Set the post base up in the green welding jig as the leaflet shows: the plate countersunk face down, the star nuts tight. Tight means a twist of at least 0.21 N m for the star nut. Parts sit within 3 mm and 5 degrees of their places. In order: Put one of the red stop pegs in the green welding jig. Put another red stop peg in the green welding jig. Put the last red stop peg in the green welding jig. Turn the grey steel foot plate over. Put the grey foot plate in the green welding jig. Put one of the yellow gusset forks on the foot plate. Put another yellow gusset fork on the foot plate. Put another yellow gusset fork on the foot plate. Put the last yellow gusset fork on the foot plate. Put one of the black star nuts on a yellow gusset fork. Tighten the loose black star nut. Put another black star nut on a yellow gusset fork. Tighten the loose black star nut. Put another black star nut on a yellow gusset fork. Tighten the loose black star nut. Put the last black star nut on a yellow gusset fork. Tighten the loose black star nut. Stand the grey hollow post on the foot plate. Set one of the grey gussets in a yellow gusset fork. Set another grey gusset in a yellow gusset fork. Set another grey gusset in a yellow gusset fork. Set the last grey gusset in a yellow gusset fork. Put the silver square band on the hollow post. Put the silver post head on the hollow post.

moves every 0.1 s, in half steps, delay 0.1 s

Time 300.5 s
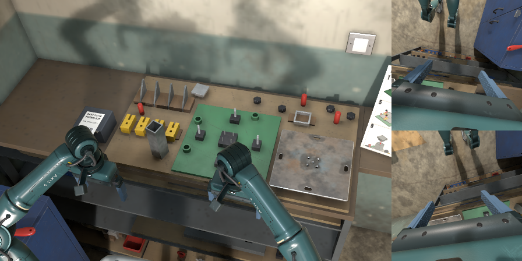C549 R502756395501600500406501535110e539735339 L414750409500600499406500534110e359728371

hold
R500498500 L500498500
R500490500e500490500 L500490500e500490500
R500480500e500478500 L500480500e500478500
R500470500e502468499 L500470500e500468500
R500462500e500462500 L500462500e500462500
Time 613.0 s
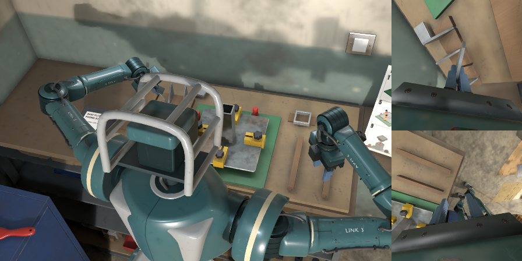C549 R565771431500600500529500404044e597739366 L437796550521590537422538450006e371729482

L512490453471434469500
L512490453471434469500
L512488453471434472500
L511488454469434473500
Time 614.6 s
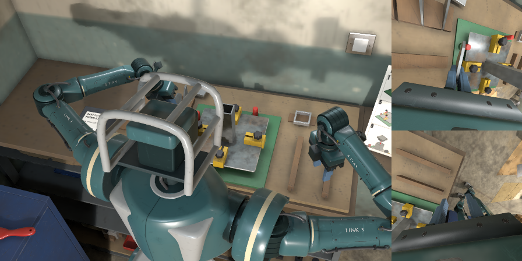C549 R565771431500600500529500404044e597739366 L455786519538592504589465471006e369729480

L541486481460432493500
L540488480458432494500
L540488480459434496500
L540488480458436497500
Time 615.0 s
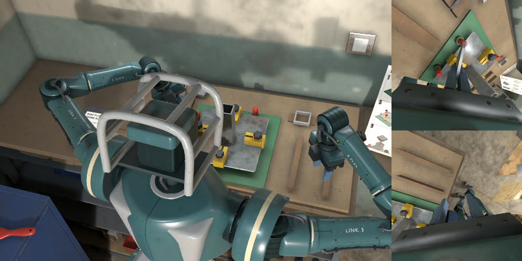C549 R565771431500600500529500404044e597739366 L463784515541591497589460521006e373727483

L538488481456436498500
L540488480456436501500
L544490479456436501500e526488515
L553496477457438500500e533488517
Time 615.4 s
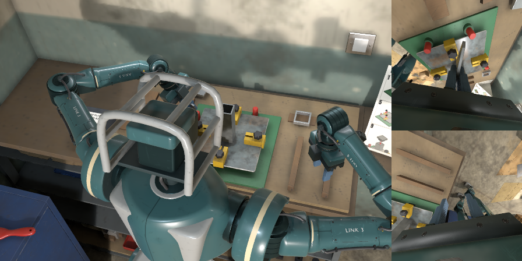C549 R565771431500600500529500404044e597739366 L473782510545588488562478575006e379725487

L563506474460442500500e537492519
L563516474470456500500e547498522
L553522480484478499500
L534518489
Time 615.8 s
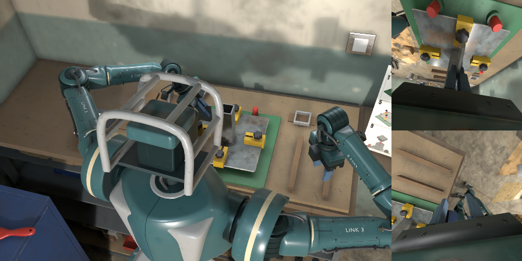C549 R565771431500600500529500404044e597739366 L484783505550585484532499595006e387724491

L514508495
L502500499500500500500
hold
hold
L509506498
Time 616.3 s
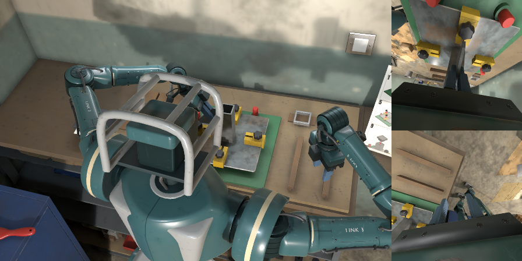C549 R565771431500600500529500404044e597739366 L489786504550585483529502596006e391724493

L518512497502498499500
L515524496
L508530497
L502528499
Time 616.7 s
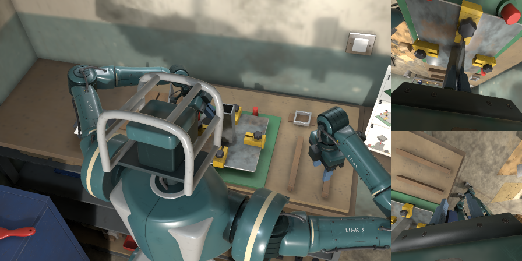C549 R565771431500600500529500404044e597739366 L491789503551585484529501596006e393725493

L500518500
L499510498
hold
hold
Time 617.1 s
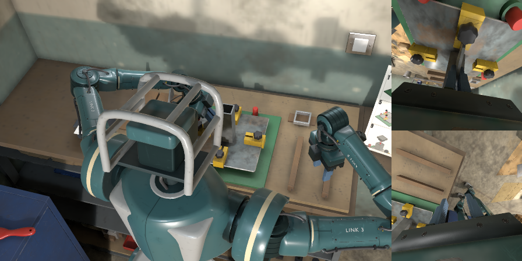C549 R565771431500600500529500404044e597739366 L492793503551585484528501596006e394727494

hold
L500500500
L500506500
L500510500
L500510500
